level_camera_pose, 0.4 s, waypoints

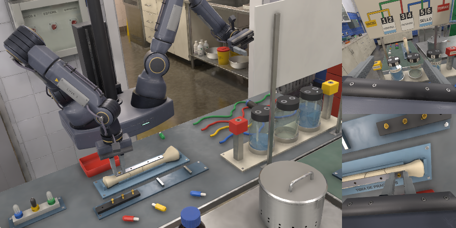R -243 690 926, 0 100 0, -92 0 -39, 18. L 314 442 1376, 47 8 -88, -86 28 -44, 110. Base. Camera 741, -4 47 88, 100 9 0
R439673482500600500408500461018 L578610594547508412414528456110 B500500500

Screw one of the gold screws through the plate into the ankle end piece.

R439673482500600500430500429018 L578610594548508412414528456110
